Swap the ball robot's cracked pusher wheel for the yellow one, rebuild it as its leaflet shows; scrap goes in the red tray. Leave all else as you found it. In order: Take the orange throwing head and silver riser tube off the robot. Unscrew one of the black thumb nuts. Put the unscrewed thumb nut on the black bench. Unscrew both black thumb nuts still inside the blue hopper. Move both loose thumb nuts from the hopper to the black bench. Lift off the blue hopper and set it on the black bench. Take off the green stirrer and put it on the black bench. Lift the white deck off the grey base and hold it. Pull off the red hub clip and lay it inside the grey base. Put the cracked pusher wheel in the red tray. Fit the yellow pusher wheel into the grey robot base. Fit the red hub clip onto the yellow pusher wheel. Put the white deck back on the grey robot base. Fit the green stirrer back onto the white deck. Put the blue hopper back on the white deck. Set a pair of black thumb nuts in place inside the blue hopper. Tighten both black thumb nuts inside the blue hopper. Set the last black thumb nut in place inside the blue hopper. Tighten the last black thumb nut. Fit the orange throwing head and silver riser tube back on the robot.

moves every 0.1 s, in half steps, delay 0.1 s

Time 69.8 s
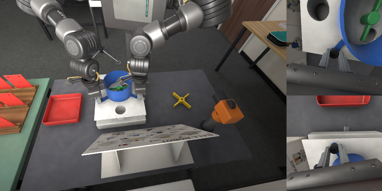C554 R452639339500600500455500589025e413545380 L502639346500600500478500598025e553539360

R499500502499374502500 L501500503499380502500
R499500502497372501500 L501500503500378500500
R499500502500374500500e509482503 L501500503500380500500
R499500502500374500500e504494501 L501500503500378500500
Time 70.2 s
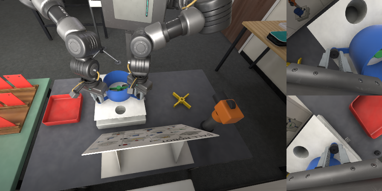C554 R453639339500600500404500527025e416540381 L502639346500600499415500553025e556543359

R499500502500374500500e500502500 L499500504500378500500e501506498
R497500501500372500500e500500500 L499500504500378500500
R497500501500372500500e500500500 L499500504500380500500e503502499
R497500501500372500500e498502499 L499500504499380502500e500498500
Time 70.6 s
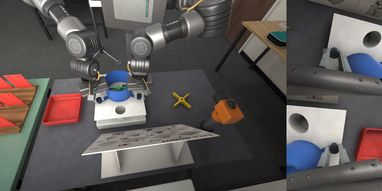C554 R453639339500600500415500447025e416539381 L502639346500600499403500476025e556545359

R497500501500372500500 L499500504499378502500
R497500501500374500500e500500500 L499500504499380502500e502498501
R497500501500374500500e498504499 L497500503501380503500e497498501
R498500499500374500500 L497500501501380503500
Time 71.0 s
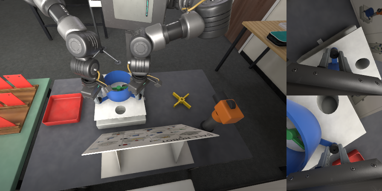C554 R453639339500600500472500404025e417538381 L502639346501600499441500419025e556546359

R498500499500374500500 L497500501499378502500e502498501
R498500499500372500500 L497500501499378502500e500500500
R498500499500396500500 L497500501499378502500
R498500499500442500500 L497500501499380502500e502496501
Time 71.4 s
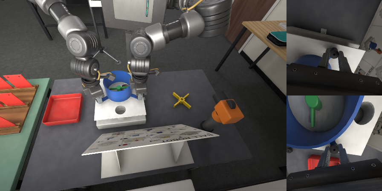C554 R453638339500600500560500420025e419536381 L502639346501600500525500403025e556545359

L497500501499378502500
L498500499499378502500
L498500499499402502500e505516498
L498500499500446500500
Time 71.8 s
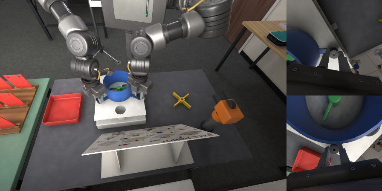C554 R453638339500600501579500438025e420534382 L502639347500600500587500450025e557546359

L498500499498482499500
hold
hold
R498500499498506499515 L498500499500506500515
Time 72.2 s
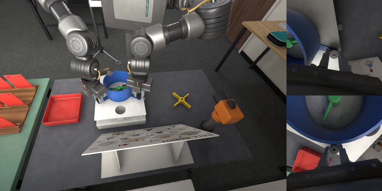C554 R453638339500600501579500438025e420534382 L502639347500600500596500472025e557547359

R498500499498518499500 L498500499500518500500
R498500499498554499500 L498500499500556500500
R498500499500592500500 L500500500500594500500
R500500500500616500500 L500498500500620500500e494476504
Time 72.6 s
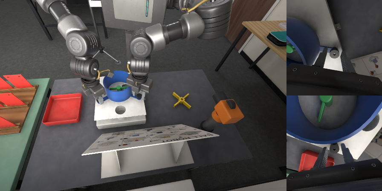C554 R452638339500600500563500423040e419535382 L502639346500600500588500452040e557547359

R500498500500622500500 L500498500500626500500
R502498501498624499500 L500498500498628499500
R500500500498626499500 L500500500500628500500e492474506
R500502500500626500500 L500500500500628500500
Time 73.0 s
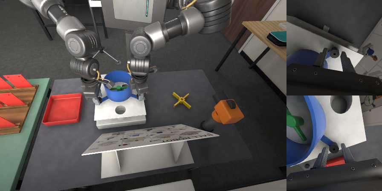C554 R452638339500600499489499401040e415540381 L502638346500600500525500403040e555543360

R500500500500624500500 L500500500500626500500
R502500501500624500500 L499500502500628500500e485474507
R500500500500624500500 L502500501500628500500
R500500500501624498500e494516498 L500498500500628500500
